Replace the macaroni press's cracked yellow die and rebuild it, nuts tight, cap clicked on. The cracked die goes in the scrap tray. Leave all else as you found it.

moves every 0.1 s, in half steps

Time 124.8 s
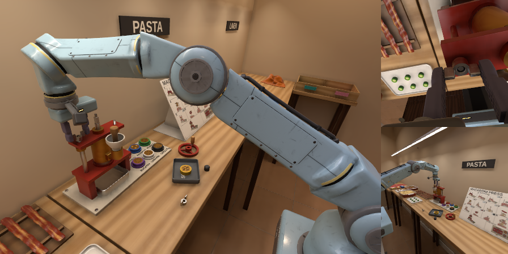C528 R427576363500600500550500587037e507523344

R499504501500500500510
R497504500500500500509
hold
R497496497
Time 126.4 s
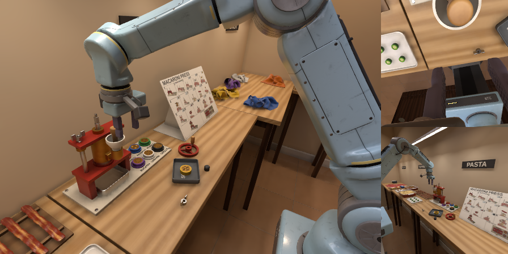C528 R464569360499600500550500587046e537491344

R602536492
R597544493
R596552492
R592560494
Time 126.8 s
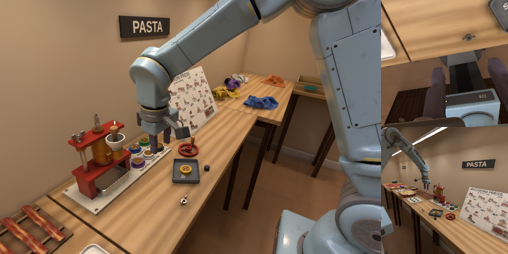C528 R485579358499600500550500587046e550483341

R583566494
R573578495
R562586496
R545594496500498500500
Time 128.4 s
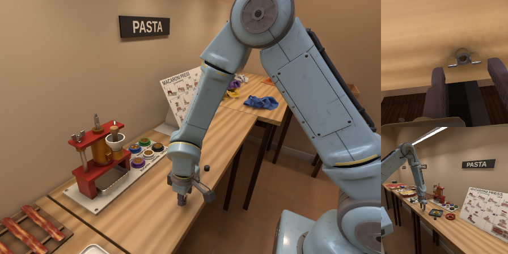C528 R502625358500600500545500589046e532498351

R499524501
R499518501
R501510501
R503504506
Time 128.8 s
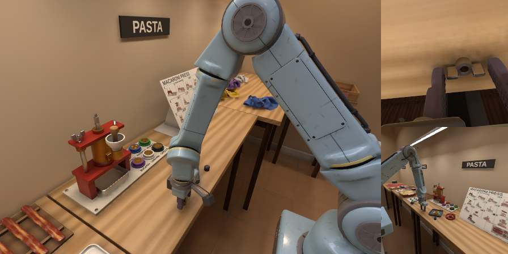C528 R502629358500600500544500590046e529501352

hold
hold
R500500500500500500460
R500500500500500500460
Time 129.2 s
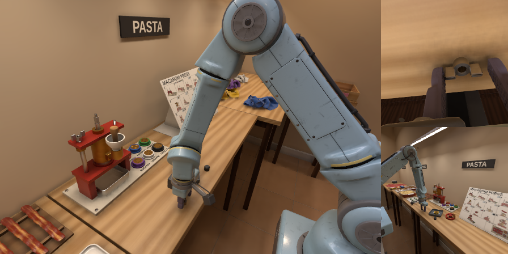C528 R502629359500600500544500590043e530501353

R500500500500500500460
R500500500500500500462
hold
hold
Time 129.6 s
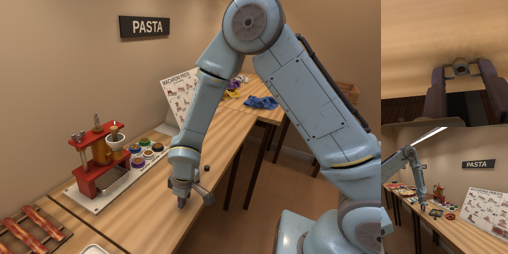C528 R502629359500600500544500590037e530501353

hold
hold
R500480500
R499456501e537472502
R497428503
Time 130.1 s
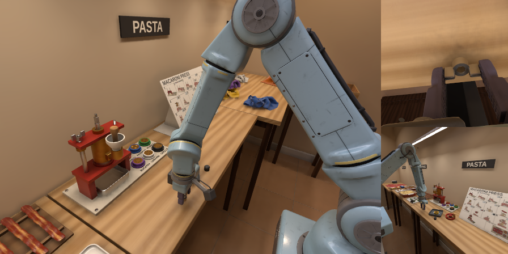C528 R502623359500600500544500590037e533498352

R492412506500502500500
R479404510
R468406516499502499500
R454414525499502499500
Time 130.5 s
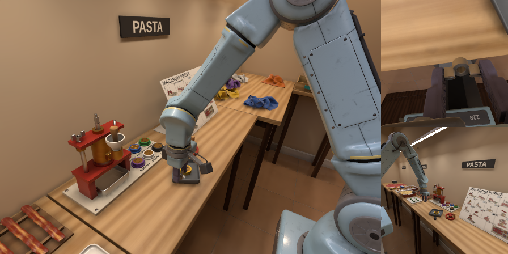C528 R496602362500600500545500589037e546488350

R444422530500502500500
R433430533500502500500
R427436536500502500500
R423442540500502500500
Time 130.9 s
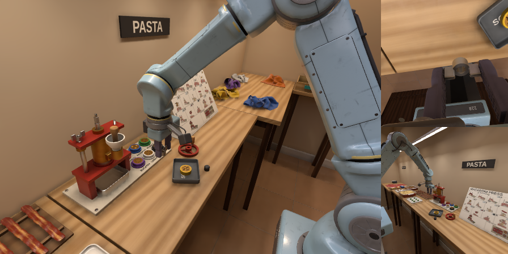C528 R482587369500600500547500588037e546488349

R422448541500502500500
R419454541500504500500
R416458544
R413462544
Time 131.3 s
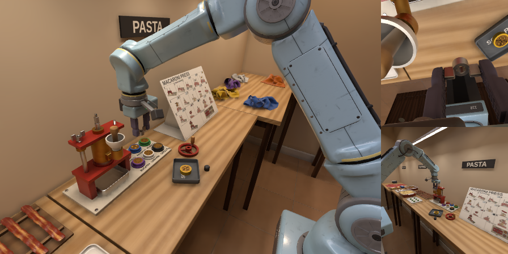C528 R464576379501600500548500588037e538495353

R413464544501502501500
R420472540
R430478538500502500500
R440486534499502501500
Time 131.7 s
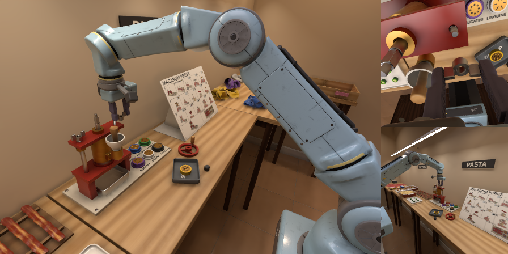C528 R448571387501600500549500587037e524508356

R452498524
R469502515501502501500
hold
hold
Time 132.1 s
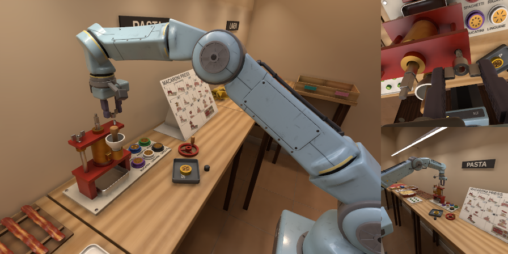C528 R442571390500600500550500587037e517517357

hold
hold
R500502500
R499504501
R500508503
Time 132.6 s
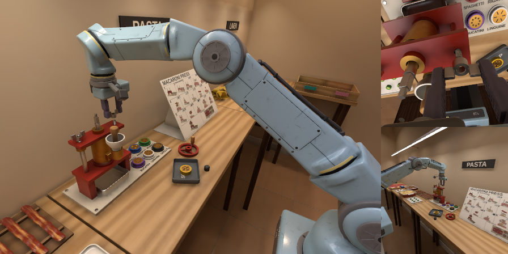C528 R442571390500600500550500587037e517517357

R500510503
R500510500
R500510500
R500510500
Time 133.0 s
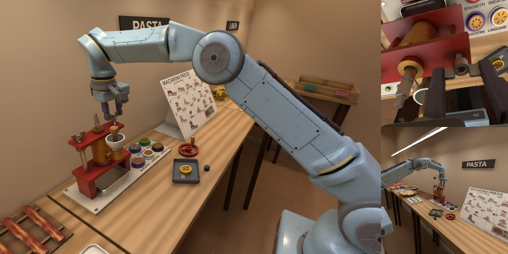C528 R442574390500600500550500587037e517517357

R500510500
R500510500
R499512501
R499510501
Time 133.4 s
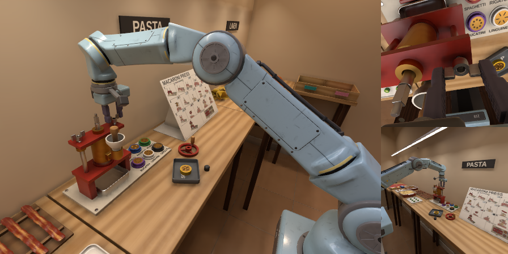C528 R442576390500600500550500587037e517518358

R499506501
hold
hold
R497502500500500500510
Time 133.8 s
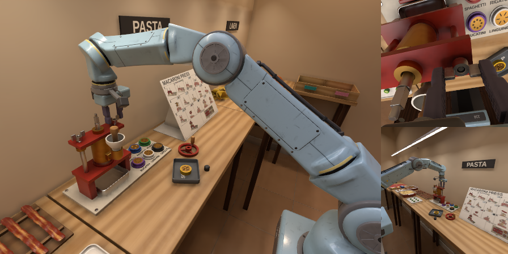C528 R443576390500600500550500587037e517518358

R497502500500500500509
R496502499
R498496496
R498484496
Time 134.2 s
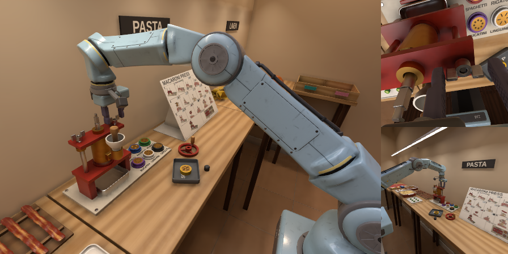C528 R442576389500600500550500587046e517518357

R500470500
R501460501500504500500
R502460504500510500500
R506476508500520500500
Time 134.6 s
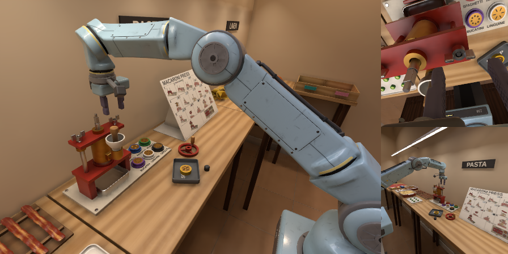C528 R442568390500600500555500584046e517517356

R509492514500528500460
R509504517500530500460
R506508514500530500460e507502513
R506512511500526500469e506502511
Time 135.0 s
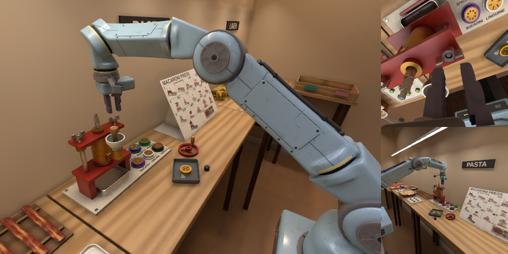C528 R444569393500600500572500569011e518517358

R506510508500520500500
R503504503500510500500
hold
R501500501
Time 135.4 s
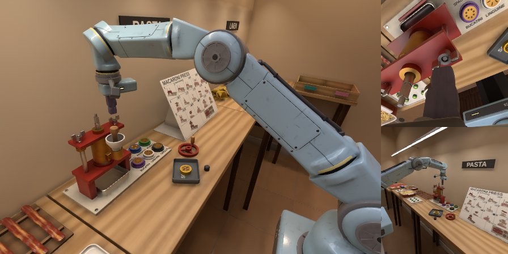C528 R445570394500600500576500564000e518517358

R500500500500500500500
R501502499
R515506490
R529512484
R525518485
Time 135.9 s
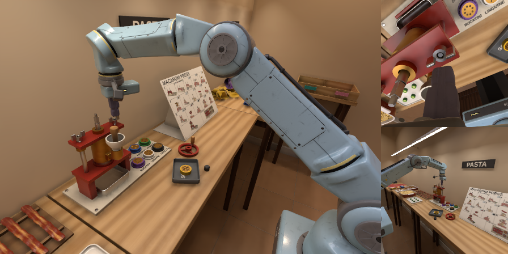C528 R448571392500600500577500564000e522512358

R507524490
R484518488
R467506482
R455500495
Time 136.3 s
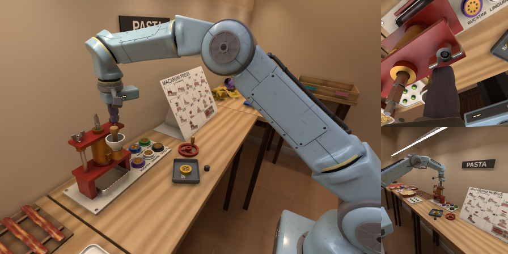C528 R446574389500600500577500564000e520513357

R455502515
R474502536
R495502545
R518500545
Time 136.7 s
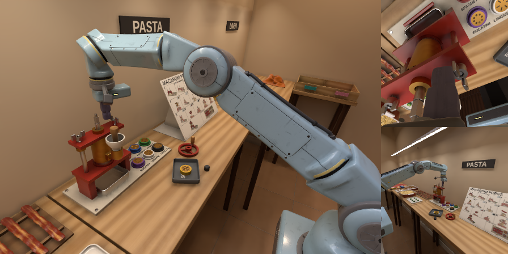C528 R440575395500600500576500565000e513525359

R535500533
R546500513
R546500489
R530500465
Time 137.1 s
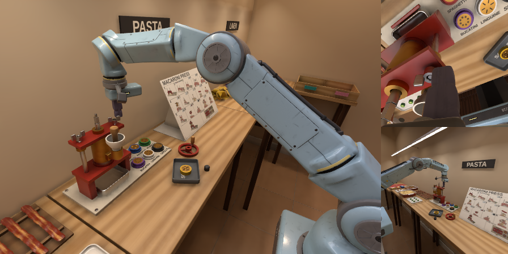C528 R448575398500600500577500564000e521516361

R512500453
R488498452
R467500463
R454500484
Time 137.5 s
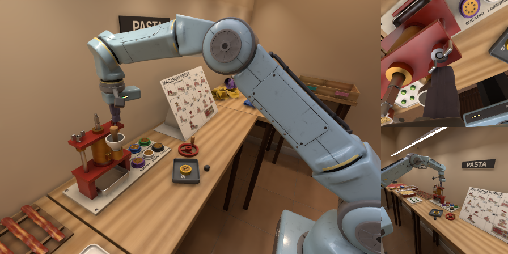C528 R447575390500600500577500564000e521513357

R452502507
R468502530
R485502544
R508502546
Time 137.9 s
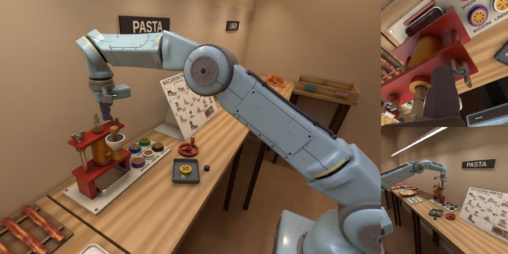C528 R440575394500600500576500565000e513525358

R529502539
R544500520
R548498499
R538498472e541440495
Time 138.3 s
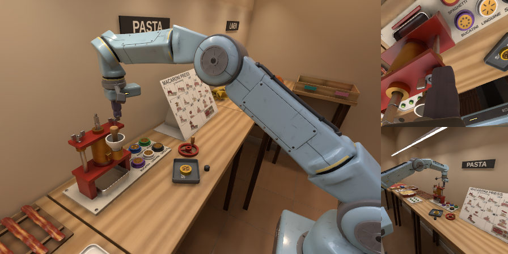C528 R447575399500600500576500564000e520517361

R520500456e528456488
R496500452
R472500460
R457500476
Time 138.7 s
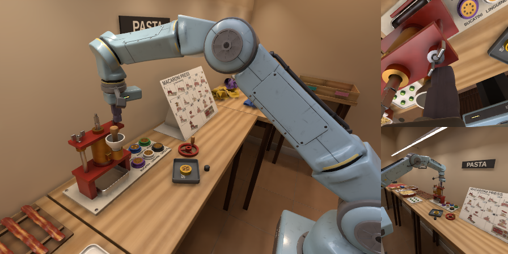C528 R447575390500600500577500564000e522512358

R452500495
R461502524
R477502542
R501502545
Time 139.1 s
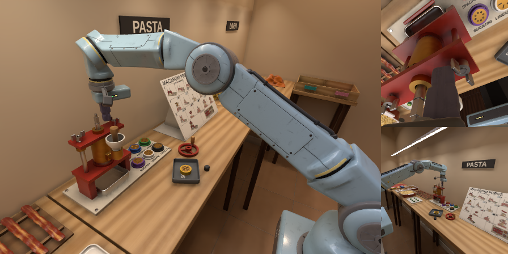C528 R439575393500600500576500565000e513524358

R522502541
R539500526
R548500510
R543498481
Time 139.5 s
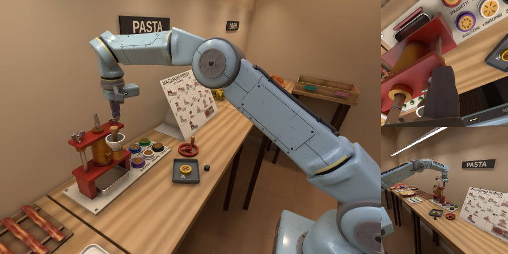C528 R446576399500600500576500564000e519519361

R527498460
R503500450
R482500455
R463500470
